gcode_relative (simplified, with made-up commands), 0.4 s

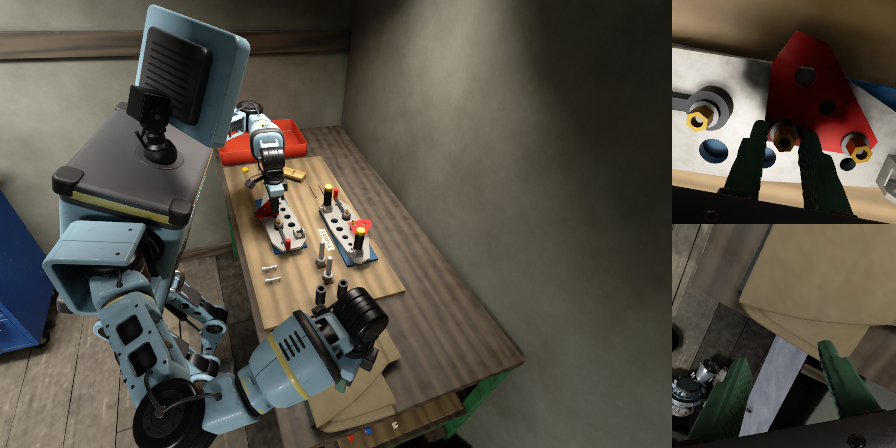R 508 -415 204, 0 0 -100, 52 86 0, 52. L 324 245 91, 0 0 -100, -27 96 0, 25. Base. Camera 401 -733 903, 11 74 -67, 99 -8 9

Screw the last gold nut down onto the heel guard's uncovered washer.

T2 G91 G1 X-0.2 Y-0.1 Z0.3 A-0.1 B0.1 C50.2 S25.0
